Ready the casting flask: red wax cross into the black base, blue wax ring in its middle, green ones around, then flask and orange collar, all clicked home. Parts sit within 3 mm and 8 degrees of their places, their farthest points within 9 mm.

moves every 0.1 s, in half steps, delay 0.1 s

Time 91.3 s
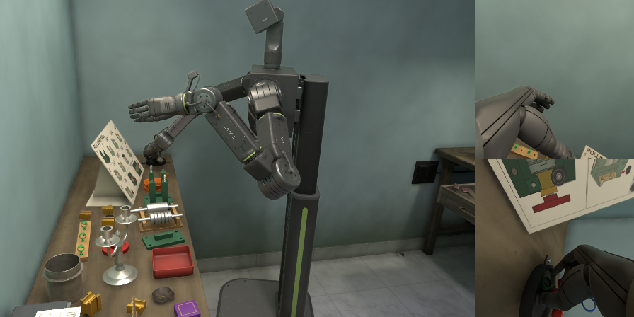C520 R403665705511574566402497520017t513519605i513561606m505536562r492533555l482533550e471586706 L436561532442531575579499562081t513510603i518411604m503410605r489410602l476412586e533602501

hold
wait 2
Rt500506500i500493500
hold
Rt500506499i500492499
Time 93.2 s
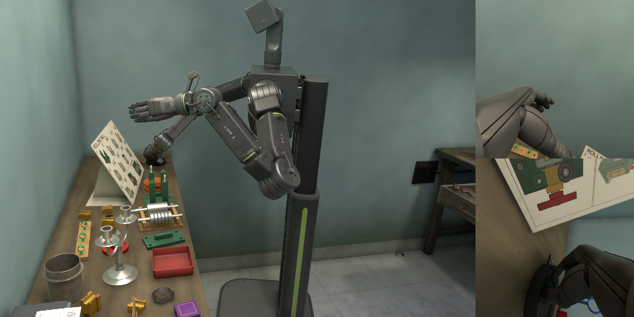C520 R403666705511574566402497520008t513524605i513553605m505537557r491534551l482533546e471587705 L436562532442531575579499562081t513510603i518411604m503410605r489410602l476412586e533602501

R486470486499500502500
R484458480497500501500
R486452481489502506500
R491456485478504512500
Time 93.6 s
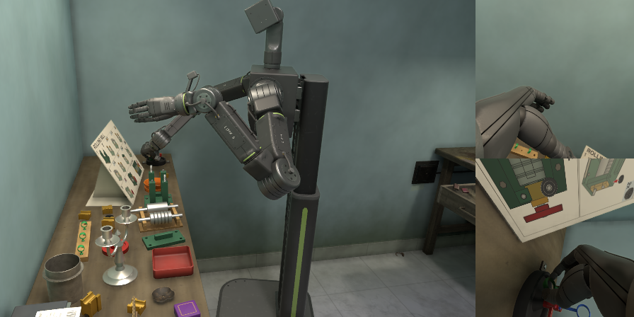C520 R400661702511574566402497520008t513524605i513553605m505537557r491534551l482533546e470585705 L436562532442531575579499562081t513510603i518411604m503410605r489410602l476412586e533602501

R499466493467506517500
R503472499462506519500e522480546
R504476500459508520500e527480548
R508478501458508522500e530486547
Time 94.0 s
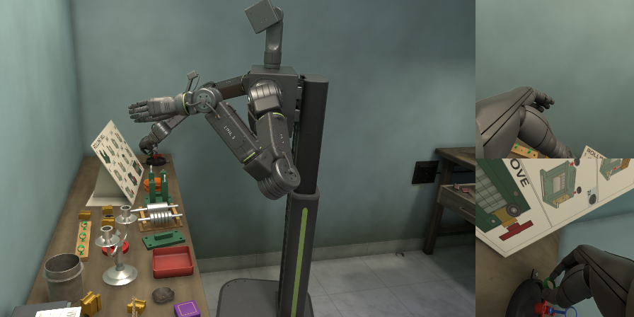C520 R399655699506585552403492523008t513524605i513553605m505537557r491534551l482533546e472581711 L436562532442531575579499562081t513510603i518411604m503410605r489410602l476412586e533602501

R510480502458508522500
R513480505461508521500
R517482507461508521500
R518484508459506520500
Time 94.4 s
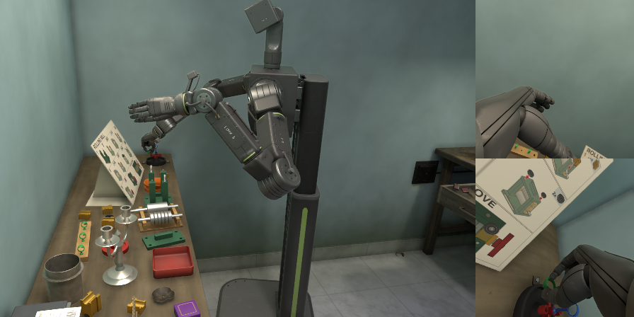C520 R400652699496595530406486531008t513524605i513553605m505537557r491534551l482533546e478578720 L436561532442531575579499562081t513510603i518411604m503410605r489410602l476412586e533602501

R520488509458506522500
R521492511458506522500
R523494512459508520500
R523494512459508520500
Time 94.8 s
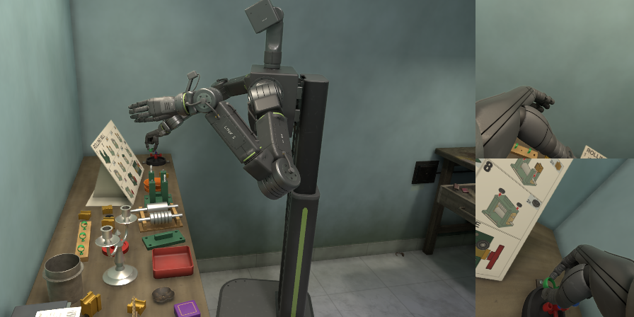C520 R402649699484599506409483539008t513524605i513553605m505537557r491534551l482533546e487578728 L436561532442531575579499562081t513510603i518411604m503410605r489410602l476412586e533602501

R521496511459508520500
R521496511460506522500e547502526
R523498512460506522500
R524498510458506522500
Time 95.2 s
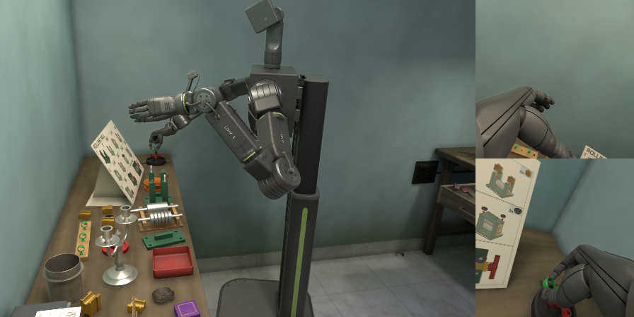C520 R405649701471594483414482547008t513524605i513553605m505537557r491534551l482533546e497579733 L436561532442531575579499562081t513510603i518411604m503410605r489410602l476412586e533602501

R524498510459508520500
R523498512459508520500
R521498511459508520500
R521500511458508522500
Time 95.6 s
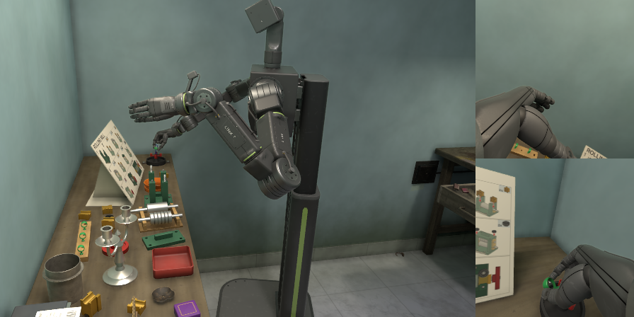C520 R409648702459583462418484555008t513524605i513553605m505537557r491534551l482533546e505581737 L436561532442531575579499562081t513510603i518411604m503410605r489410602l476412586e533601501

R519500512458508522500
R519500512460508522500
R518500514460506522500e563568485
R516500513458506522500e574592468
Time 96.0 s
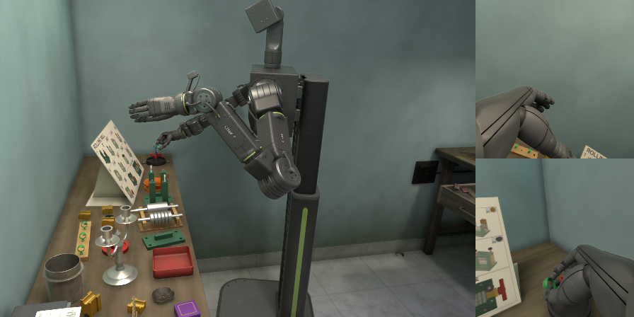C520 R412647703447565446423489562008t513524605i513553605m505537557r491534551l482533546e514587737 L436561532442531575579499562081t513510603i518411604m503410605r489410602l476412586e533601501

R514502519459508520500e582612445
R513504525459510520500
R514506530461510521500
R512508529460510522500e543604403
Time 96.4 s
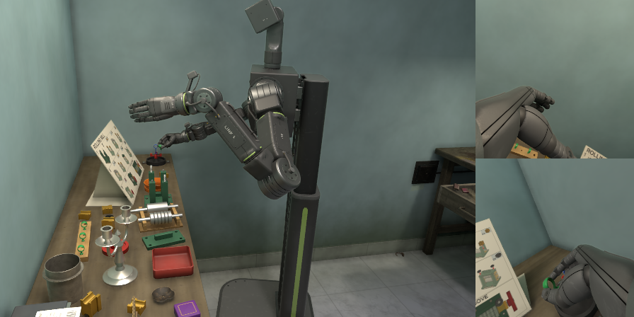C520 R414647706437540433426497567008t513524605i513553605m505537557r491534551l482533546e529609726 L436561532442531575579499562081t513510603i518411604m503410605r489410602l476412586e533601501

R508510523460510522500e523584410
R505508519458510522500
R502508520458510522500
R500508522458510522500
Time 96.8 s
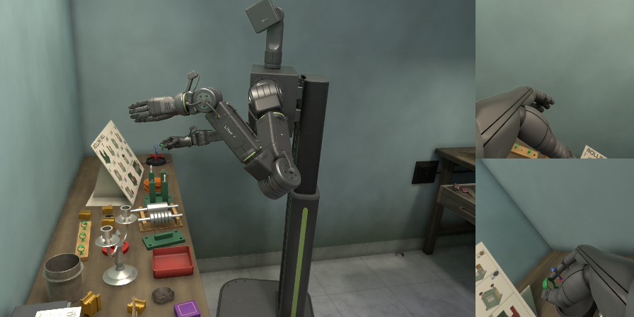C520 R415648709431518430429503571008t513524605i513553605m505537557r491534551l482533546e532619715 L436562532442531575579499562081t513510603i518411604m503410605r489410602l476412586e533601501

R493512521466508518500
R486514518478504512500
R484514513489502506500t502507499i500495499m500500499l500501499
hold
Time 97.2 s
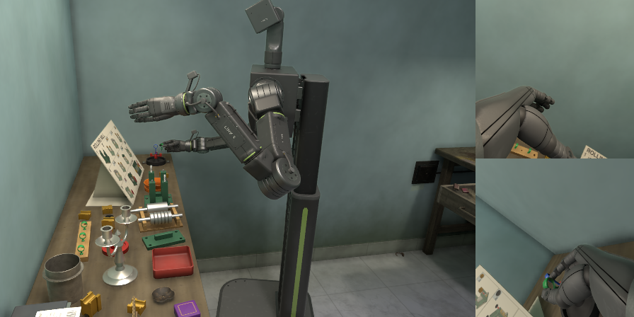C520 R413649713427495432432511572008t513524605i513553605m505537557r491534551l482533546e528625705 L436561532442531575579499562081t513510603i518411604m503410605r489410602l476412586e533601501

hold
hold
R502498501
hold
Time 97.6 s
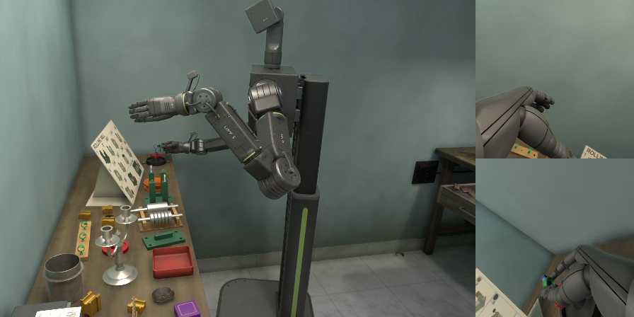C520 R412650714427493432432512572007t514525605i513553606m505537557r491534551l482534545e525626704 L436561532442531575579499562081t513510603i518411604m503410605r489410602l476412586e533602501

R501502503503500499500t499505498i501493498
R503508503510500498500
R503514503512500496500
R504516502
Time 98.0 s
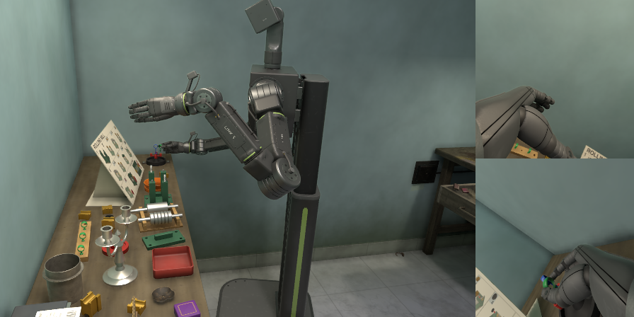C520 R412651714427495432432511573008t513525605i513553606m505537557r491534551l482534545e525625704 L436562532442531575579499562081t513510603i518411604m503410605r489410602l476412586e533602501

R502516501
R503516499
R502512501
R502508501
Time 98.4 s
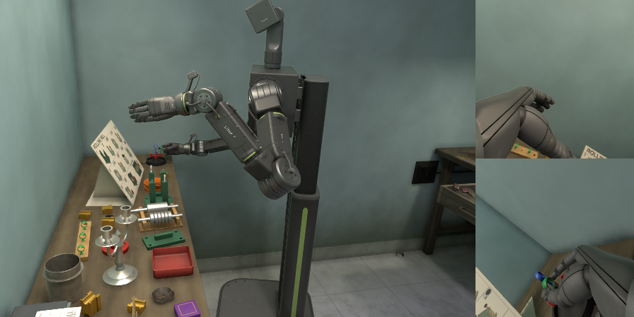C520 R412654714427499432432509573008t514524604i513553605m505537557r491534551l482534545e524626704 L436561532442531575579499562081t513510603i518411604m503410605r489410602l476412586e533602501

hold
hold
R502498501
R502494501
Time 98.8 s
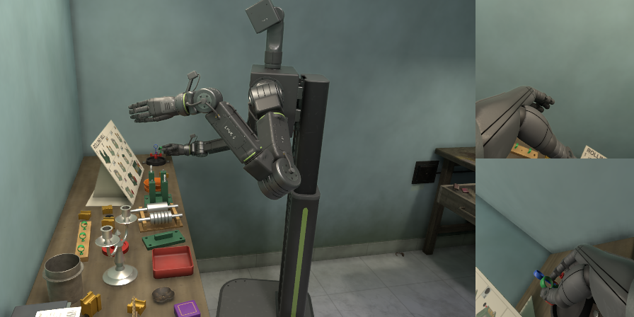C520 R412655714427499432432509573008t515524604i513552605m505537556r491534551l482534545e523626703 L436562531442531575579499562081t513510603i518411604m503410605r489410602l476412586e533602501

R503494499
R501494498
Rt498506499i500496499
Rl501500500
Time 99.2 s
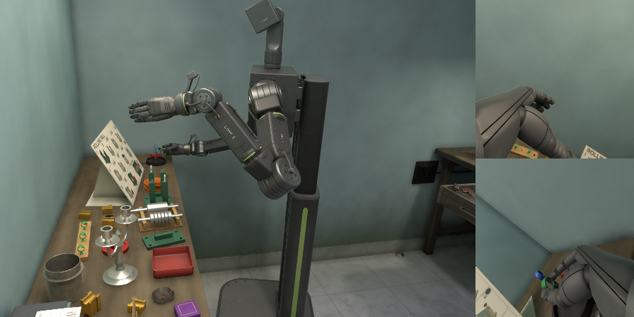C520 R412654714427499432432509573008t514524604i513552605m505537556r491534551l482534545e524626704 L436562532442531575579499562081t513510603i518411604m503410605r489410602l476412586e533602501

Ri501496499
Rt500506499m500500501
hold
R502498501498500499500
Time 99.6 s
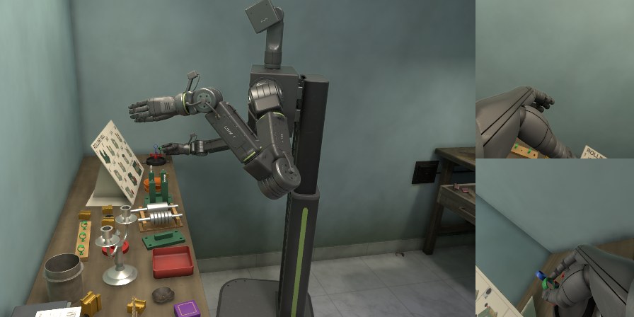C520 R412654714427499432432509573008t512524605i513553606m505537557r491535551l482534545e524626704 L436561532442531575579499562081t513510603i518411604m503410605r489410602l476412586e533602501

R502498501485500494500
R501496503473500491500
R501498503475500492500
R503500503
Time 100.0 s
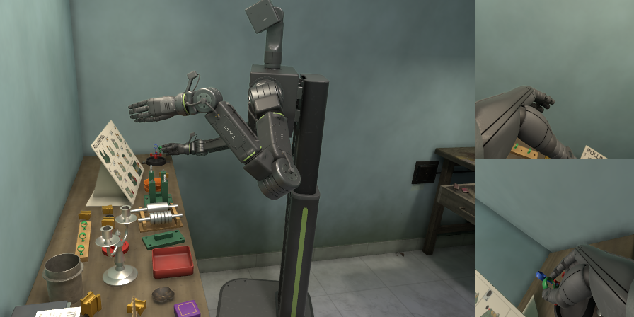C520 R412653714427496432432516572008t512524605i513553606m505537557r491535551l482534545e525625705 L436561532442531575579499562081t513510603i518411604m503410605r489410602l476412586e533602501

R503506499
R503508499
R502508501
R502508501
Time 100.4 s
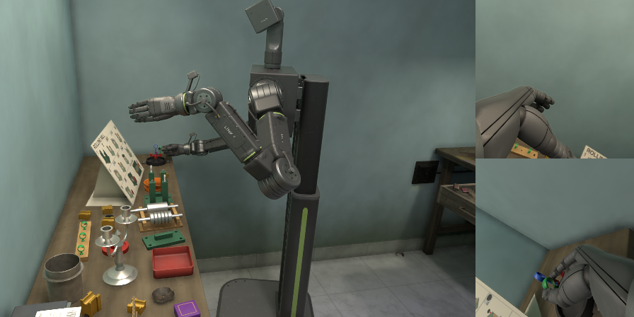C520 R412654714427493433433522571008t512524605i513553606m505537557r491535551l482534545e525625706 L436561532442531575579499562081t513510603i518411604m503410605r489410602l476412586e533602501

hold
Rt501506499l500500501
hold
R502500501
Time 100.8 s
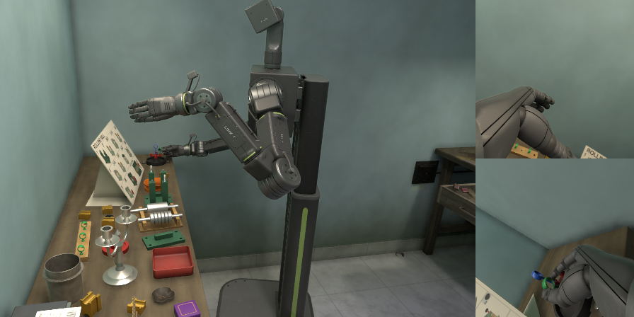C520 R412655714426493433433521571008t513524605i513553606m505537557r491535551l482534546e524625705 L436561532442531575579499562081t513510603i518411604m503410605r489410602l476412586e533602501

hold
Rt500504499i500496499
Rt500501500i500499500
Rt500499500i500501500
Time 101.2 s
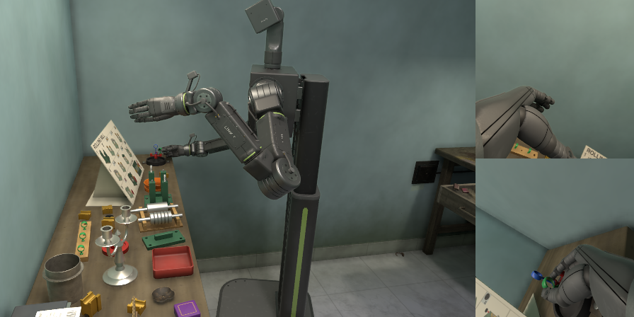C520 R412655714426493433433521571008t513525605i513553606m505537557r491535551l482534546e524625705 L436561532442531575579499562081t513510603i518411604m503410605r489410602l476412586e533602501

Rt500499500i500501500
Rt500498500i500502500
Rt500497500i500502500
Rt500495500i500505500m500500501r500500501
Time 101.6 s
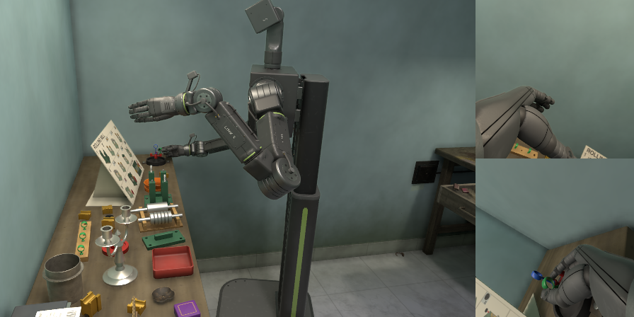C520 R412655714426493433433521571010t513523605i513555606m505537557r491535551l482534546e524625705 L436561532442531575579499562081t513510603i518411604m503410605r489410602l476412586e533602501

Rt500495500i500506500m500500502r500500502l500499502
Rm500499503r500499503
Ri500502499m500500503l501499502
Rm500500503r500500502l500500501
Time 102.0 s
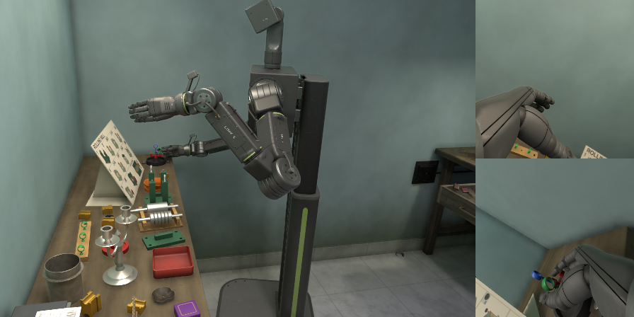C520 R412655714426493433433521571018t513518605i513561606m505536559r491534553l482533548e524625705 L436561532442531575579499562081t513510603i518411604m503410605r489410602l476412586e533602501

Rr500500502l500500501
R502498501t500500499l500500501
R505492504
R506484507503500497500
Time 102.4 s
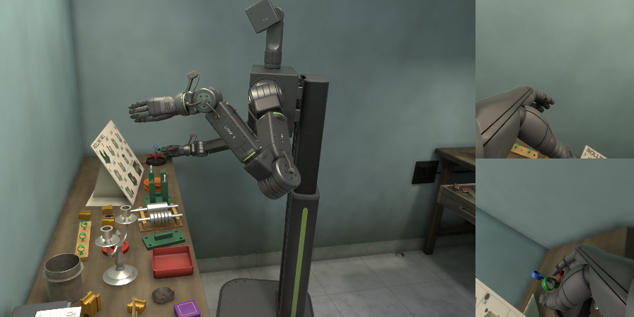C520 R412655714426493433433521571019t513517604i513561605m505536562r491534555l482533550e524625705 L436561532442531575579499562081t513510603i518411604m503410605r489410602l476412586e533602501

R506480507515498491500
R505482504525494482500
R504486502531492478500e514448575
R504488502534492475500
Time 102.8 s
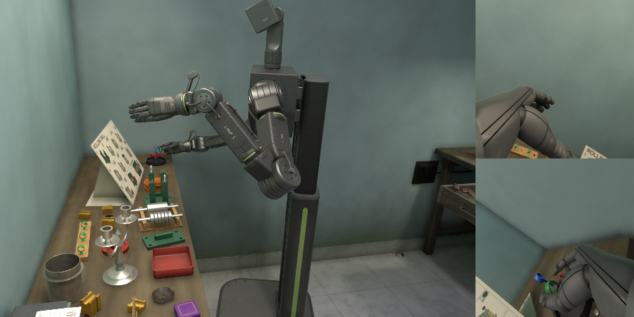C520 R413652715428508431433519572019t513517604i513561605m505536562r491534555l482533550e527620714 L436561532442531575579499562081t513510603i518411604m503410605r489410602l476412586e533602501

R502490501534492475500
R502488501535492473500
R502488501535492473500
R502486501537492474500
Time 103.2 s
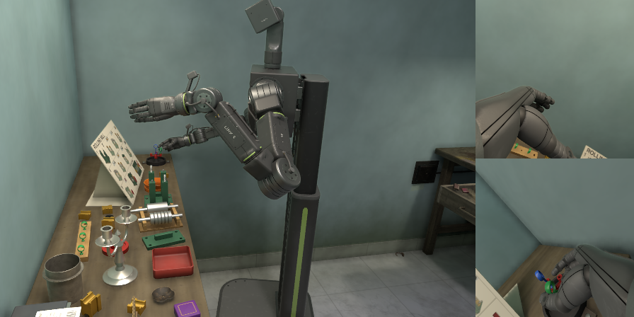C520 R413652715434530432432515572019t513517604i513561605m505536562r491534555l482533550e527610724 L436561532442531575579499562081t513510603i518411604m503410605r489410602l476412586e533602501

R501488498536490476500e458406558
R500488500535490473500e455410546
R501490498535492473500e453414535
R503490499535492473500e454420526
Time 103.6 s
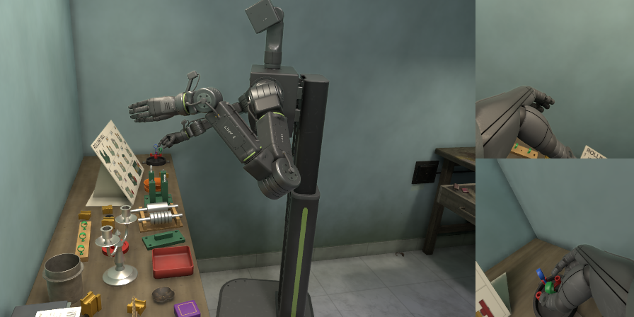C520 R412650715443554438431510571019t513517604i513561605m505536562r491534555l482533550e520594735 L436561532441531575579499562081t513510603i518411604m503410605r489410602l476412586e533602501

R503490499535492473500
R501490498535492473500
R500490496536492472500
R498492495536492472500
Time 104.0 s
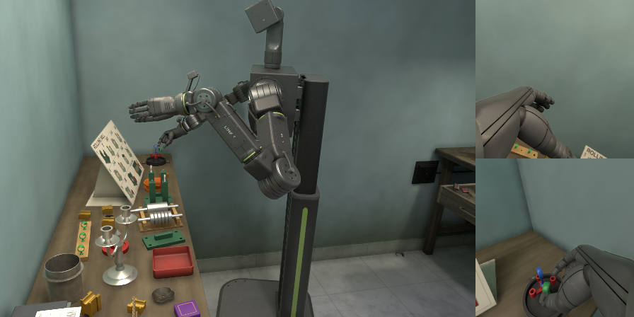C520 R413649715458577451429505570019t513517604i513561605m505536562r491534555l482533550e511580739 L436561532441531575579499562081t513510603i518411604m503410605r489410602l476412586e533602501

R497492492535492473500
R497494492535490473500
R495494491535490473500
R495496491535490473500
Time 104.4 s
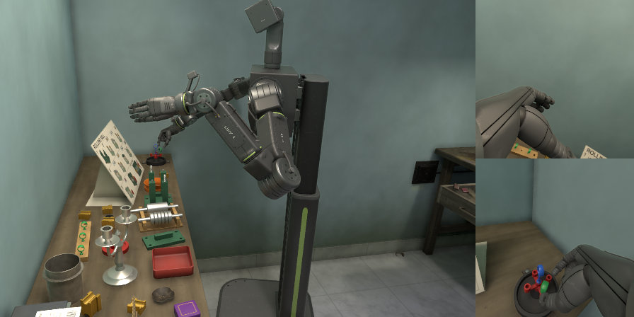C520 R412649715472590465426503567019t513517604i513561605m505536562r491534555l482533550e507578739 L436561532441531575579499562081t513510603i518411604m503410605r489410602l476412586e533602501

R495496491537492474500
R495498491536492476500
R493500491531494478500
R493502491526494480500
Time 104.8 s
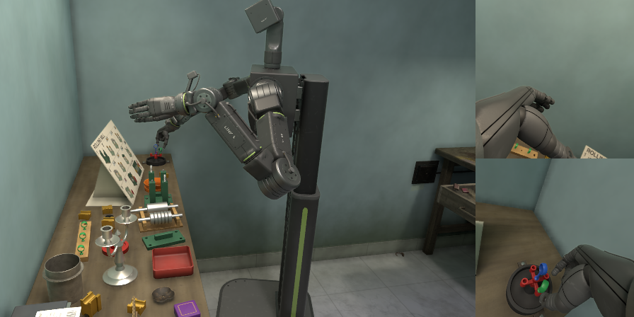C520 R412649714488598485423500564019t513517604i513561605m505536562r491534555l482533550e500577736 L436561532441531575579499562081t513510603i518411604m503410605r489410602l476412586e533602501

R496502494516496487500
R499500497509498495500
hold
hold
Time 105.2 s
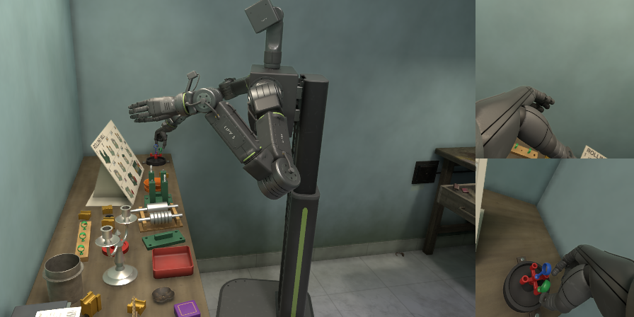C520 R411650713496600494422500562019t513517604i513561605m505536562r491534555l482533550e495578733 L436562532442531575579499562081t513510603i518411604m503410605r489410602l476412586e533602501

hold
hold
hold
R501500498
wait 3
Rt499502500i499499500
Rt499504500i499497500
Ri500496500
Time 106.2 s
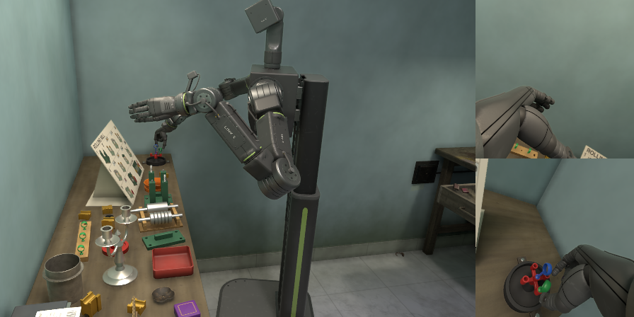C520 R411650713495600494422500562018t513518604i513561605m505536562r491534555l482533550e495578733 L436561532442531575579499562081t513510603i518411604m503410605r489410602l476412586e533602501

Rt500504500i500496500
Rt500503500i500496500
Rt500503500i500496500
Rt500503500i500496500
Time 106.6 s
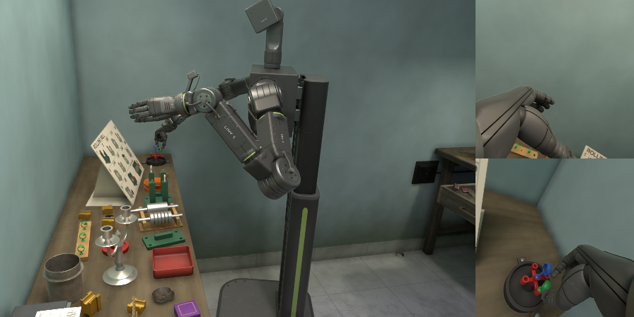C520 R411650713495600494422500562011t512522604i513557605m506536562r491534555l482533550e495578733 L436561532442531575579499562081t513510603i518411604m503410605r489410602l476412586e533602501

Rt500503500i500496500
Rt500503500i500496500
Rt500503500i500496500
Rt500503500i500496500
